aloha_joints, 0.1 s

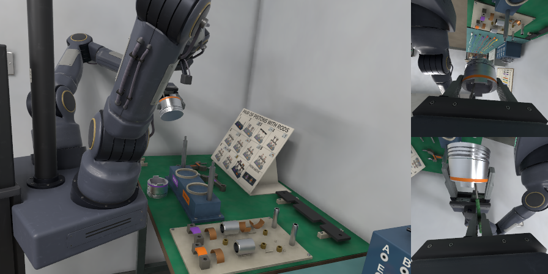R joints -71 -19 -37 123 16 44 -63, 301 -23 413, 20 81 -55, -98 16 -11, 7. L joints 37 45 73 119 16 37 93, 315 -68 330, -25 -92 -31, 97 -26 -1, 72. Torso joints 551. Base. Camera -284 -789 484, 71 66 -25, 70 -71 10
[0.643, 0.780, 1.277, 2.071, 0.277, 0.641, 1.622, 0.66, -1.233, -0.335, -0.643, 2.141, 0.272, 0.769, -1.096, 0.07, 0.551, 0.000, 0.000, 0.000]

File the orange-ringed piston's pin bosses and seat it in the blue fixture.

[0.643, 0.781, 1.277, 2.069, 0.277, 0.639, 1.621, 0.57, -1.234, -0.340, -0.677, 2.162, 0.286, 0.764, -1.130, 0.00, 0.551, 0.000, 0.000, 0.000]
